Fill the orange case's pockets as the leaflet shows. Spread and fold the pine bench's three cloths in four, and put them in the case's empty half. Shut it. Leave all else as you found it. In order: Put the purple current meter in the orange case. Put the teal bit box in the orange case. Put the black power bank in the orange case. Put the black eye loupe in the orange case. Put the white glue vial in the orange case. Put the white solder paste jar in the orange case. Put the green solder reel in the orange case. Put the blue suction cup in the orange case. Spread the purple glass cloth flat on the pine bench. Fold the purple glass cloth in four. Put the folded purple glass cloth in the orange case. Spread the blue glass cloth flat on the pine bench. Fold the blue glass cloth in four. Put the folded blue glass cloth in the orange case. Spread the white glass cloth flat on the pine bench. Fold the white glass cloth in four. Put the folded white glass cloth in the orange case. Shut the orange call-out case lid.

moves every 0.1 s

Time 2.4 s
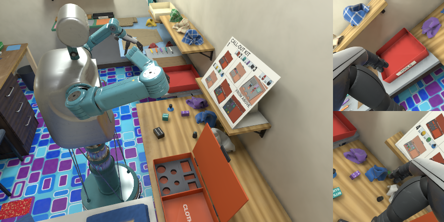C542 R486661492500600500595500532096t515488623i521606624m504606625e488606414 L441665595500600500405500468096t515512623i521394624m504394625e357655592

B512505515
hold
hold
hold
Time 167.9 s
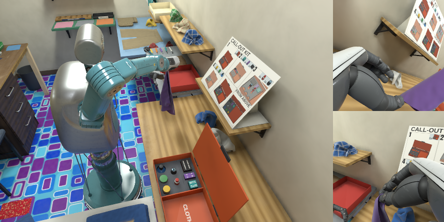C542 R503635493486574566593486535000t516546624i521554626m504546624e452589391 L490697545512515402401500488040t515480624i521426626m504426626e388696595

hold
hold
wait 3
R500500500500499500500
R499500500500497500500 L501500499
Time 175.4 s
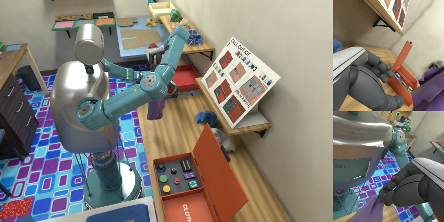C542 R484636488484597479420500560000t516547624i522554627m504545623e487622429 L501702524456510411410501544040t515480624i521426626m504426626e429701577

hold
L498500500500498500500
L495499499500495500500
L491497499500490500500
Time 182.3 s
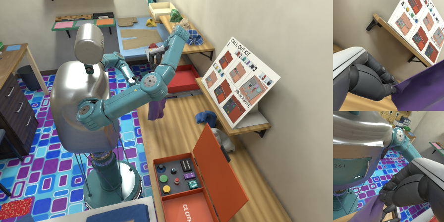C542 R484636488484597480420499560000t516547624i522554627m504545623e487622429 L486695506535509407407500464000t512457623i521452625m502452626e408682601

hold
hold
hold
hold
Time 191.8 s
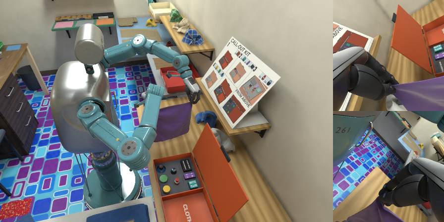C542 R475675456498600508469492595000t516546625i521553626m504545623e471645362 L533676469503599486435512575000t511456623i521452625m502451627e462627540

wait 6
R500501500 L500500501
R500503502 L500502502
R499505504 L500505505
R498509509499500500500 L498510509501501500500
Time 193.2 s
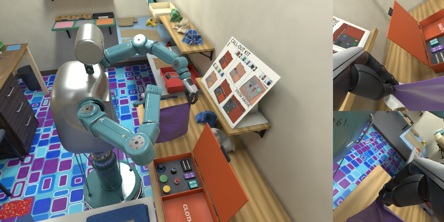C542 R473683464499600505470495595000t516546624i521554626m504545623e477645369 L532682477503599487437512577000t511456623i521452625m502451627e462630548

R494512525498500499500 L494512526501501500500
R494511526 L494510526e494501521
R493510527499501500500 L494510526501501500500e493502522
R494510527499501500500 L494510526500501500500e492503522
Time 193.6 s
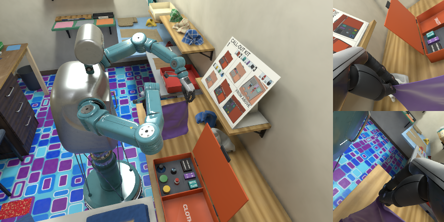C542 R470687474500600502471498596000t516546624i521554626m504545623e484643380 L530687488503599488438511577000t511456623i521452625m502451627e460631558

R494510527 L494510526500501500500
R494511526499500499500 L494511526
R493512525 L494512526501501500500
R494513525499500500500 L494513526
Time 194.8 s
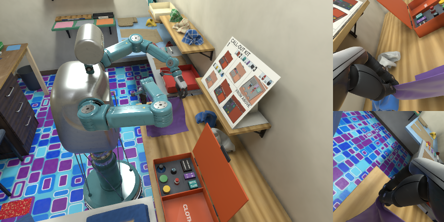C542 R463705505501600497472503596000t516546624i521553626m504545623e494646416 L523705519503599488440511580000t511456623i521452625m502451627e450642580

R495519521499500500500 L495519522500501500500e491512512
R495519522 L496519521501501500500e491513511
R494519521499500499500 L495519521e492514510
R495519520 L495519520500501500500e492513509
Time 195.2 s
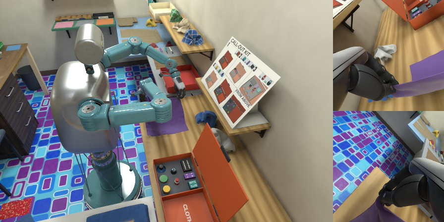C542 R461713514501600495472505596000t516546624i521553626m504545623e493651427 L520713528502599489441510580000t511456623i521452625m502451627e446648585

R496519520499501500500 L495520520500501500500
R495521520499501500500 L496521519
R495522519 L496521519501501500500
R496522519499500499500 L496522519
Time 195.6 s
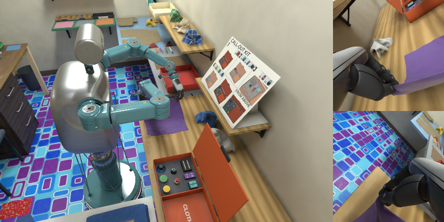C542 R459721522501600493473507596000t516546624i521553626m504545623e491656437 L519721536502599489442510581000t511456623i521452625m502451627e443654588

R496522518e492520519 L496523518
R496522517499501499500e491526517 L496523517500501500500
R496523516498501499500e489530515 L496523516
R496523516e487530515 L496523516501501500500
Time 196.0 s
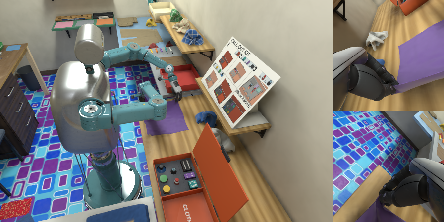C542 R458731530502600491474510596000t516546624i521553626m504545623e487666444 L517731543502599489443510582000t511456623i521452625m502451627e441660590

R496524516499500500500e486529514 L497524515501501499500
R497523513498501500500e486528512 L497523513501502499500
R498521511498501499500e486525510 L498522511
R498518509e487520508 L498518509500501500500
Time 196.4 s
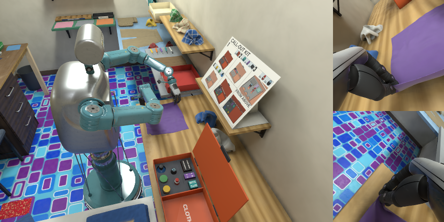C542 R457740535502599488474512596000t516546624i521553626m504545623e482678450 L516740549503599490445510583000t511456623i521452625m502451627e440667589

R498515507499500499500e489515507 L498515506500501500500
R499510504e492511504 L499509504
R499506502e494509502 L500506502
Re497505501
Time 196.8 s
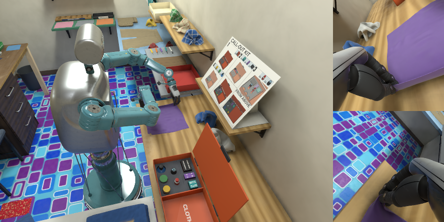C542 R456745537503599487474514596000t516546624i521553626m504545623e478683452 L515745551503599490446510583000t511456623i521452625m502451627e440670588

R499501501
hold
hold
hold
R501498498 L501498499
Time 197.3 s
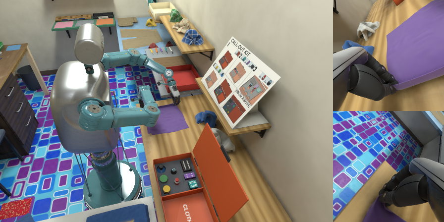C542 R456745538503599487474513596000t516546624i521553626m504545623e477683452 L515745551503599490446510583000t511456623i521452625m502451627e440670588

R501495496e501505494 L501495497501500500500
R502490494502500501500e502508489 L502490494502500501500
R503487491503500501500e506505486 L503486492503500501500
R504483488503500501500 L504482488503499501500
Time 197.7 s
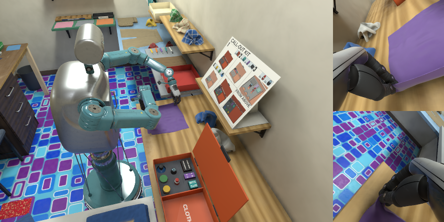C542 R457742535502599489474511596000t516546624i521553626m504545623e479685448 L516741549502600492446507584000t511456623i521452625m502451627e441666588

R504481487503500501500 L504481486503499500500
R505481485504500501500 L505481485503499500500
R505482483504500501500 L505482483504499501500
R506484481505500501500 L506485481505499501500e513479490
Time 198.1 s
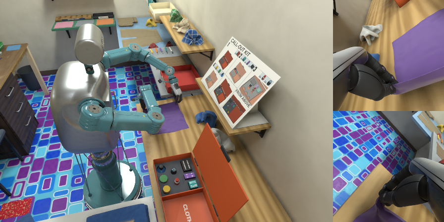C542 R459734529501600495474505597000t516546624i521553626m504545623e484684439 L518734543501600497444503583000t511456623i521452625m502451627e444659587

R507486480506500502500 L507486479505499501500e514478487
R507488478506500502500 L507488479505499501500
R507490478506500502500 L507489478505498501500
R507492477506500502500 L507492477506498501500
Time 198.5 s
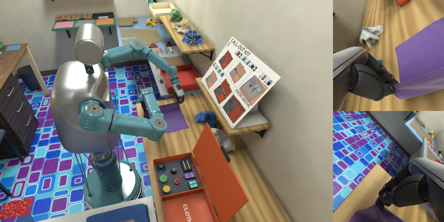C542 R461728521499600504474496597000t516546624i521553626m504545623e487684426 L520729534500600505442496582000t511456623i521452625m502451627e450651581

R507494477506500502500 L508494477506498501500
R507497476506500501500 L508496476506499501500
R508499476506500502500 L508499476506499501500e516489474
R508502476507500502500 L507502476506498501500e517490471
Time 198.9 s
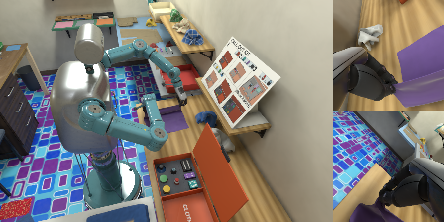C542 R464727511497599513475487596000t516546624i521553626m504545623e487685412 L524727525498599513441488580000t511456623i521452625m502451627e456646572

R507506475507500502500 L507505476506498501500e515494471
R507509476507500502500 L507507477506498501500e514501472
R507510477506500502500 L507510477506499501500e512508474
R507511478506500502500 L507512478506499501500e511512474
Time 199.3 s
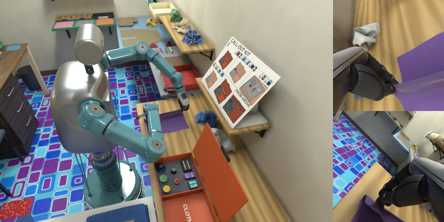C542 R467729502495597523475477594000t516546624i521553626m504545623e483687397 L526730515496598521439481577000t511456623i521452625m501451627e462646560

R506513479506500502500 L507513479506498501500e509514475
R506514479506501501500 L506513479505498500500e508516476
R506515480506501501500 L506514479505499500500e507520476
R506515481506500502500 L506515481505499501500e505520475
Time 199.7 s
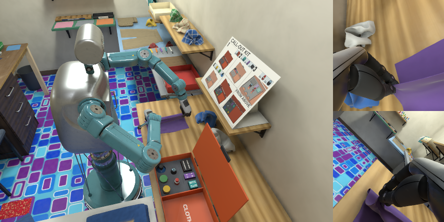C542 R470735493494595532476468592000t516546624i521553626m504545623e478688386 L529735507494596529438474574000t511456623i521452625m501451627e465653550

R506517482505499502500 L506517482505498501500e504522473
R505516483505500501500 L505516483504498500500e503521475
R504515484505500501500 L504514484504499500500e501520476
R503512487 L504512488503500500500e500517479
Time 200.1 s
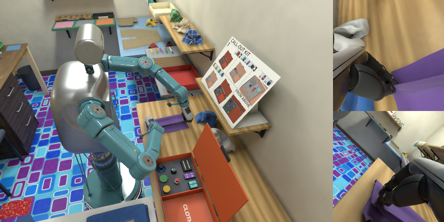C542 R472741486491592539477461589000t516546624i521553626m504545623e473690379 L531742500492594535437469571000t511456623i521452625m501451627e466662539

R503510490502500501500 L503510491502500500500e500514482
R502507494 L502507494e499510488
R501504496501500500500 L500504496501500500500e499507493
R500502499
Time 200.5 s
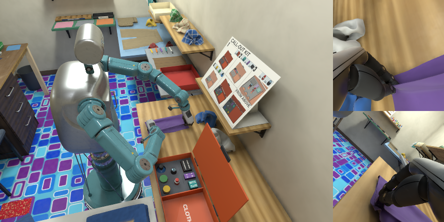C542 R473744483491591541477458588000t516546624i521553626m504545623e470692376 L532745497492593536437467570000t511456623i521452625m501451627e466667534

hold
L501500500
hold
hold
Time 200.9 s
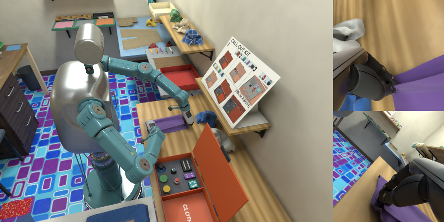C542 R473745483491591541477458588000t516546624i521553626m504545623e470692376 L532745497492593537437467570000t511456623i521452625m501451627e466667534

R500500499 L501500497
R500500498 L501500495
L501500494
R500500499 L501500496t507475488e499505496
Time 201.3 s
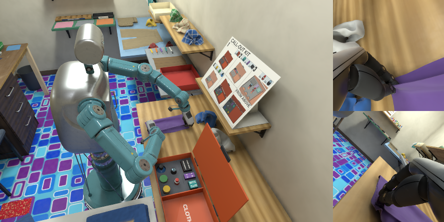C542 R473745483491591541477458588000t516546624i521553626m504545623e470692376 L532745495492593537437467570000t511456623i521452625m501451627e466668532

Rt502518491i498485493m501500499 L501500498t506483492i498512494m503507494e499505498
Rt500501498i499500499m500509501 Lt505498498i499498499m502496498e500503500
Rt500490500i500508500m500512501 Lt504510501i500490501m502490499
Rt499486500i501506499m500513502 Lt505512502i501485502m501490499
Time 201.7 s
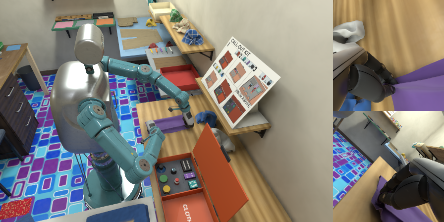C542 R473745483491591541477458588000t517545623i521558627m504549622e470692376 L532745495492593537437467570000t511457622i521448625m503444626e465669531

Rt498485501i500503498m500514503 Lt505512503i500489500m502493499
Rt499493501i500501499m500507502 Lt502506501i500496499m501497499
Rt500499501m500502501 Lt500501500i500501499m500501500
Rt500498500i500503500m500502500 Lt499502499i500499500m500499500
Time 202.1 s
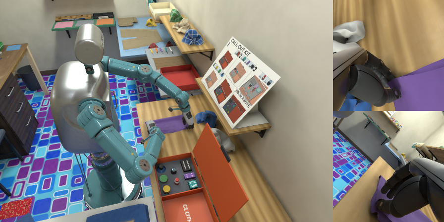C542 R473745483491591541477458588014t515532625i521561625m504562626e470692376 L532745495492593537437467570014t516468624i521439625m504439625e465669531

R501499499t500497500m500503500 L500499499t499503499i500497500m500497500
R501498498t500498500m500502500 L500498498t500503500m500497500
R501497497t500495500i500505500m500505500 L501496497t500505500i500495500m500494500
R501495497t500498500i500502501m500502500 L501495497i500497500m500496500e499502499
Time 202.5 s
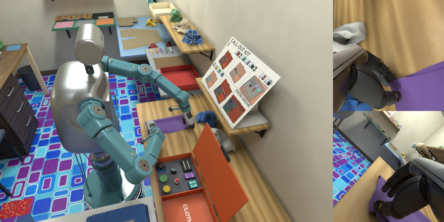C542 R473744482491591541477458588022t515528625i521566625m504566625e469691375 L532744494492593537437467570023t515472624i521434625m504434625e465669531

R501494498t500494500i500506501m500506500 L500494498t500506500i500495500m500494500e500503501
R500492498t500498500i500502500m500502500 L500493499t500503500i500497500m500498500e500501502
R500488498t500495500i500504500m500504500 L500490499t500503500i500496500m500497500e501497503
R501482498t500499500i500501500m500501500 L499487499t500503500i500497500m500497500e501496506
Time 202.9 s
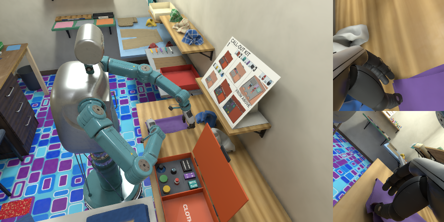C542 R473739481491591541477458588030t515524625i521570626m504570626e470689374 L532740493492593537437467570032t515476624i521430625m504430625e465669532

R505473497499501500500t500494500i500505500m500505500 L498480501t500504500i500496500m500496500e502494511
R508467495498504500500 L497473503500499500500e502491517
R508473495494509501500 L494473507497498499500t500503500i500498500m500498500
R507483496490513501500 L490477513494496498500i500499500
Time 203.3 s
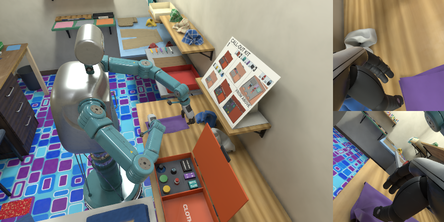C542 R476728479494593536485464592039t515519625i521574626m504574626e472681371 L530730495492594534435469569039t515480624i521426625m504426625e466665539

R508488497489516501500 L487482519492495497500m500499500
R510489496489517502500 L485487522490494497500
R511490495489517502500 L483489523489494497500
R512491495488518501500 L483490524489494497500
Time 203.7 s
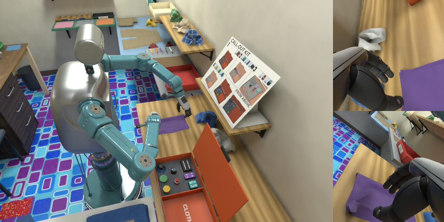C542 R480724476499598521508479597040t515519625i521574626m504574626e474677371 L524725503495598520428483567040t515481624i521426625m504426625e461664560

R512491495488518501500 L483490524489494497500
R512490495489517501500 L483490524489494497500e477499540
R511491496490515501500 L484491522490494497500
R509493496491513501500 L487492519492495498500
